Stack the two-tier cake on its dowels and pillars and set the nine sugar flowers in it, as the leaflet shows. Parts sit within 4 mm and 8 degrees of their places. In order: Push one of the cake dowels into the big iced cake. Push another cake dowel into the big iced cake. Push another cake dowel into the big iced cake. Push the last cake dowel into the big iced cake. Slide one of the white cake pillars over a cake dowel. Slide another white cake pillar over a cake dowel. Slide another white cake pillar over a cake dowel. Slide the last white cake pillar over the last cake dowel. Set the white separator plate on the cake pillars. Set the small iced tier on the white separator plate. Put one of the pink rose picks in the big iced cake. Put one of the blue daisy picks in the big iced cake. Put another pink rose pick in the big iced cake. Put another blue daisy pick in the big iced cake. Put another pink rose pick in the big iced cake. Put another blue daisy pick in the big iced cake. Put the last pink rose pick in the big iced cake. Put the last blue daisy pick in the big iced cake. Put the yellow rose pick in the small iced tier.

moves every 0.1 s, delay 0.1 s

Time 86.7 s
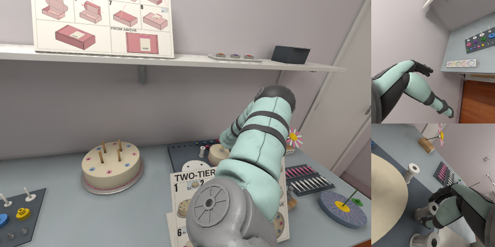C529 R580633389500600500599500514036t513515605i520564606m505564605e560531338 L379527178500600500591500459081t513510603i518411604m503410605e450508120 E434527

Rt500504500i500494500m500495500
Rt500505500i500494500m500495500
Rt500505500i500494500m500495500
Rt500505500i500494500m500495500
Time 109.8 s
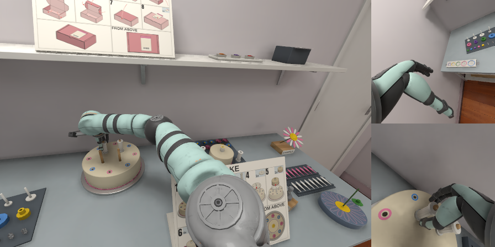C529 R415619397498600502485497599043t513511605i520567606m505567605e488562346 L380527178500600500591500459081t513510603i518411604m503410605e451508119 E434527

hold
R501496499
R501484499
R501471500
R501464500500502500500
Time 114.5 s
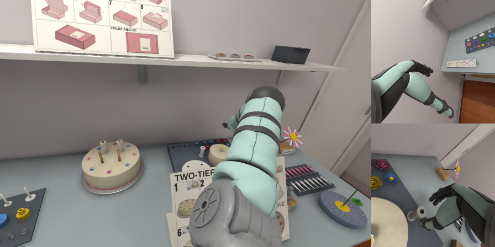C529 R587622412500600500587500549044t513511605i520568606m505567605e556533342 L379527178500600500591500459081t513510603i518411604m503410605e450507119 E434527

hold
hold
hold
R501505500
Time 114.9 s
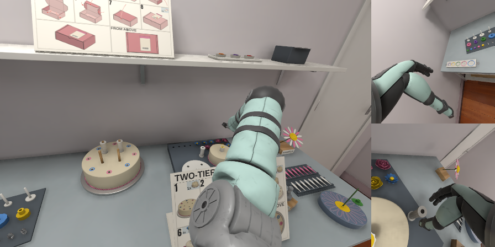C529 R587622412500600500587500549044t513511605i520568606m505567605e556533342 L379527178500600500591500459081t513510603i518411604m503410605e450507120 E434527

R502512501
R502517501501500499500
R501518500
R500515499
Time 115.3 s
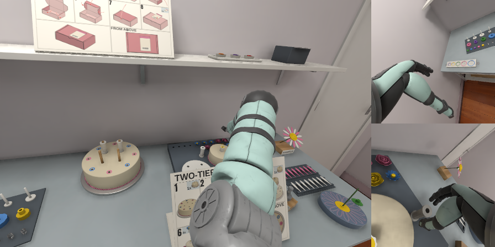C529 R587628412500600500587500549044t513511605i520568606m505567605e555537344 L379527178500600500591500459081t513510603i518411604m503410605e450507119 E434527

R500510499
R500504499
hold
hold
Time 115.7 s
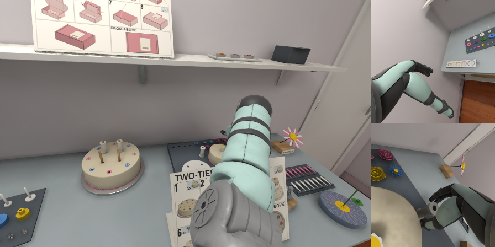C529 R587633412501600500587499549044t513511605i520568606m505567605e553541346 L379527178500600500591500459081t513510603i518411604m503410605e450507119 E434527

Rt500503500i500497500m500497500
Rt500505500i500495500m500495500
Rt500505500i500495500
Rt500505500i500494500m500495500
Rt500505500i500494500m500495500
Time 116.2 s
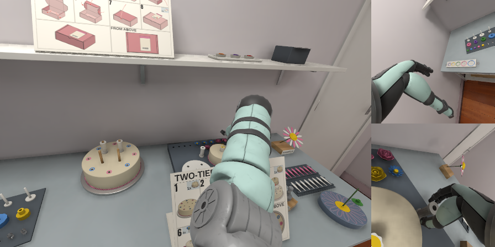C529 R587633412501600500587499549035t513515605i520563606m505563605e553541346 L379527178500600500591500459081t513510603i518411604m503410605e450507119 E434527

Rt500505500i500493500m500495500
Rt500505500i500493500m500495500
Rt500505500i500493500m500495500
Rt500505499i500493499m500495500
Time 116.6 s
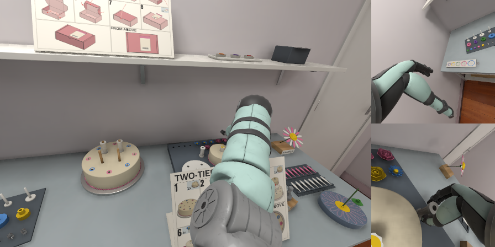C529 R587633412501600500587499549023t513521605i520555606m505557605e553541346 L379527178500600500591500459081t513510603i518411604m503410605e450507119 E434527

Rt500505499i500493499m500495500
Rt500505500i500494500m500495500
Rt500499500i500501500m500495500
Rt500501499i500499499m500499499
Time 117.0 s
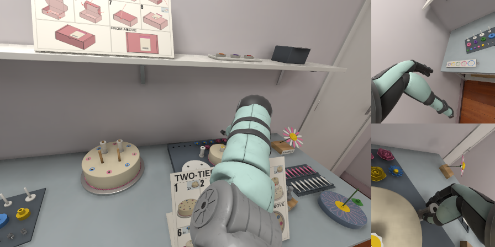C529 R587633412501600500587499549013t513524605i520548606m505552606e553541346 L379527178500600500591500459081t513510603i518411604m503410605e450507119 E434527

Rt500506498i499498498m500498498
Rt500510497i499496498m500498498
R501498499t500507498i500497499
R501495499
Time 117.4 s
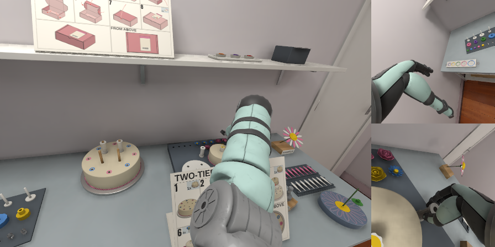C529 R587633412501600500587499549012t513525604i519548604m506552605e553541346 L379527178500600500591500459081t513510603i518411604m503410605e450507119 E434527

R500483499500498500500
R500469499500497500500
R500457498500494500500t501506499
R495452499500491501500t501507499i499497499
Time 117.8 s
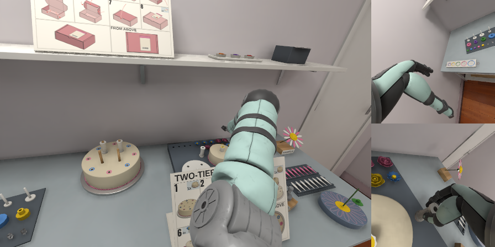C529 R587621412501600500585499553012t513525604i520548605m506552605e557532341 L379527178500600500591500459081t513510603i518411604m503410605e450507119 E434527

R482456502500491501500m499496499e514477481
R468464505500491500500t501508498i499496499e511485486
R457476508500490500500t501509498
R451486509500490500500t501510497i499495499m500494498
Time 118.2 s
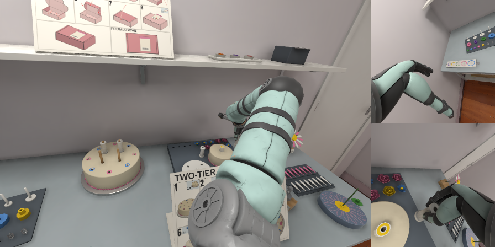C529 R577607415501600500577499564012t513525604i520548605m505552605e560526336 L379527179500600500591500459081t513510603i518411604m503410605e450508120 E434527

R449491509500490500500
R449492509500490501500 L500499499
R449492509500490501500
R449493509500490501500
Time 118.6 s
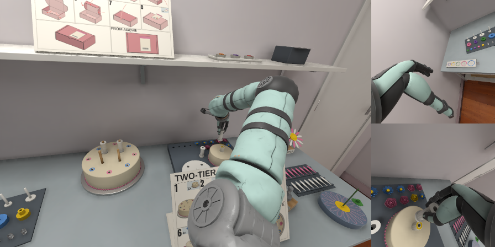C529 R554603419501600500566500575011t514526604i520548605m505551605e559526337 L379527178500600500591500459081t513510603i518411604m503410605e450508119 E434527

R449492509500490500500
R449492508500490500500
R450493508501490501500
R450493507501490501500
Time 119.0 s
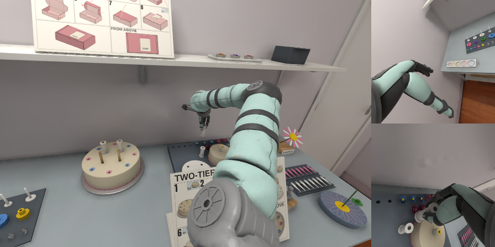C529 R531601424501600500554500584011t514526604i520548605m505551605e554530342 L379527178500600500591500459081t513510603i518411604m503410605e450508119 E434527

R449492503500490500500
R449491498500490500500
R450492492501490501500
R451492485501490501500
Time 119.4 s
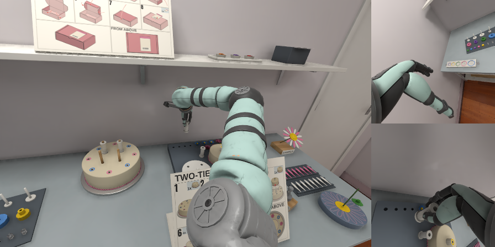C529 R505598424500600500539500592011t514526604i520548605m505551605e545537348 L379527178500600500591500459081t513510603i518411604m503410605e450508119 E434527

R453492479500490500500
R455492475500490500500
R455492473500490501500t500509498i499494498
R456492472500490501500
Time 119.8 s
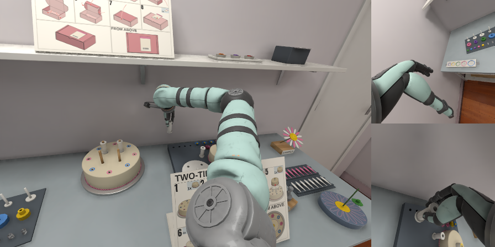C529 R487595416501600501526499597011t514526604i520548605m505551605e542539349 L379527178500600500591500459081t513510603i518411604m503410605e450508119 E434527

R456493472500490500500e484503504
R456493472500490500500
R456492472500490501500
R457492472499490501500
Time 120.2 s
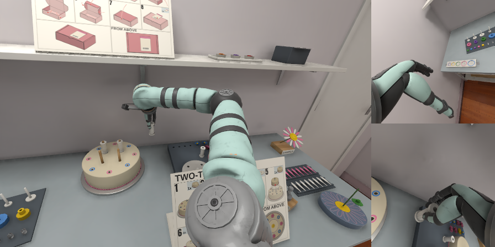C529 R464592402500600501509499600011t513525604i520547605m505551605e533541352 L379527178500600500591500459081t513510603i518411604m503410605e450508119 E434527

R456492472499490500500
R456493472500490500500
R460493474500491501500
R465495478500492501500
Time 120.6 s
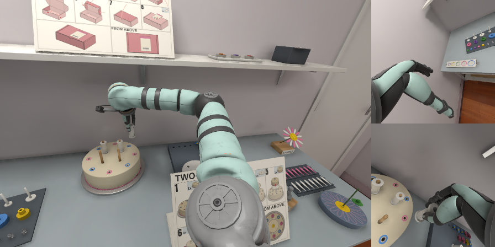C529 R447590392500600501496499600011t513525604i520547605m505551605e524544353 L380527178500600500591500459081t513510603i518411604m503410605e450508119 E434527

R478504485500494500500
R491512493
R498509498
R501503500
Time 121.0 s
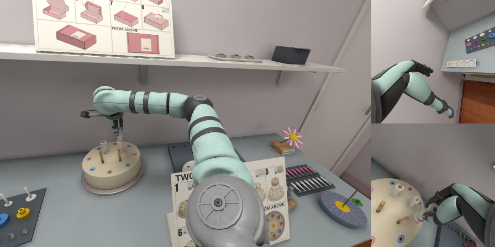C529 R438593387500600501489499599011t513525604i520547605m505551605e516546353 L380527178500600500591500459081t513510603i518411604m503410605e451508119 E434527

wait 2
R501498499
hold
R502498499
hold
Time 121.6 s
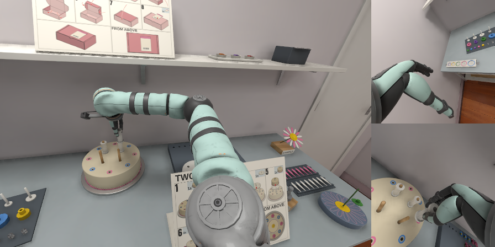C529 R438593387500600500489500599011t513525604i520547605m505551605e516547353 L380527178500600500591500459081t513510603i518411604m503410605e451508119 E434527

hold
hold
R498500497501500501500
R495504495502500502500
R494511495
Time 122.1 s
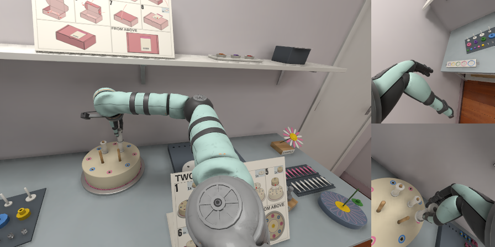C529 R438593386499600501489499599011t513525604i520547605m505551605e516547353 L380527178500600500591500459081t513510603i518411604m503410605e450508119 E434527

R495516496
R498515497
R500511499
R501507499
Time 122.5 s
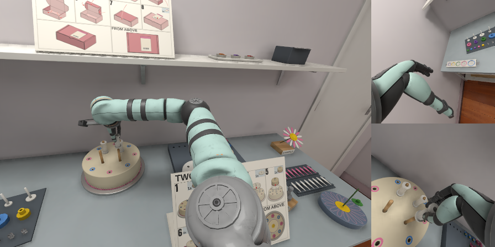C529 R436600385498600502489498599011t513525604i520547605m505551605e514550353 L380527178500600500591500459081t513510603i518411604m503410605e451508119 E434527

R501505499t500511497m500496498
R501504499
R501503499
R501501499
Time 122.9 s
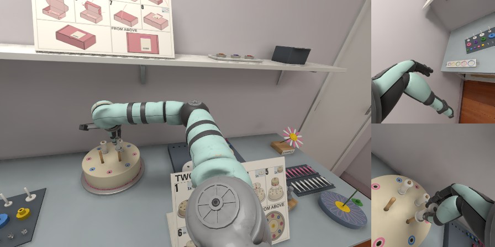C529 R436603385498600502489498599011t513525604i520547605m505551605e514551354 L380527178500600500591500459081t513510603i518411604m503410605e450508119 E434527

hold
hold
R501507499
R501517498
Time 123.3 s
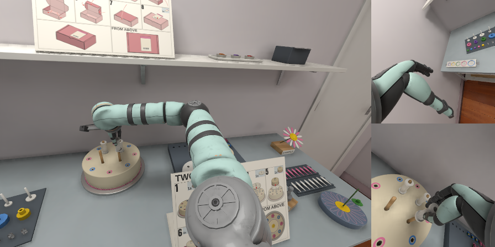C529 R436604385498600502489498599011t512526604i520547605m505552605e514551353 L380527178500600500591500459081t513510603i518411604m503410605e451508119 E434527

R501524499e496508500
R501525500
R500520499t502510497i498495498m500495498
R501514499
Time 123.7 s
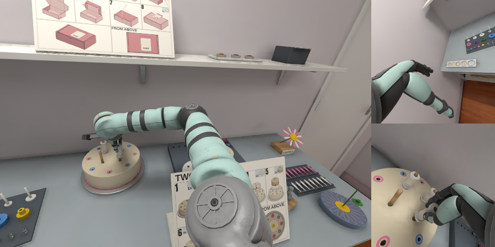C529 R436614385498600502489498599011t512526604i520547605m505552605e513555354 L380527178500600500591500459081t513510603i518411604m503410605e451508119 E434527

R502508499
R501503499
hold
hold
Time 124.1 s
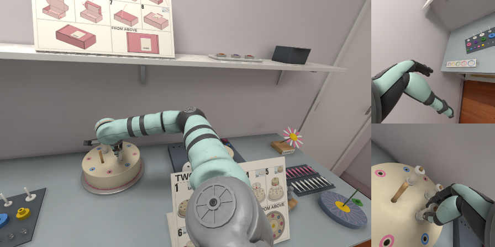C529 R436619385498600502489498599011t513526604i519547605m506552605e512557353 L380527178500600500591500459081t513510603i518411604m503410605e451508119 E434527

Rt501508498i499496499m500496499
Rt500503500i500499500m500499500
R501499499t500499500i500501500m500501500
Rt500499500m500501500
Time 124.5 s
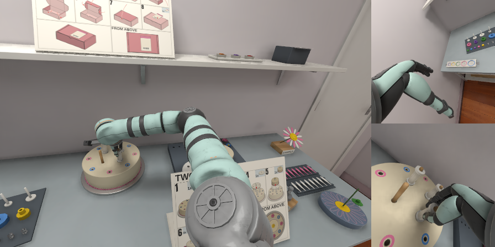C529 R436619385498600502489498599013t513525605i520548606m506552606e512557354 L380527178500600500591500459081t513510603i518411604m503410605e451508119 E434527

Rt500498500i500502500m500502500
Rt500498500i500502500m500502500
R501499500t500494500i500508500m500506500
Rt500489500i500514500m500510500
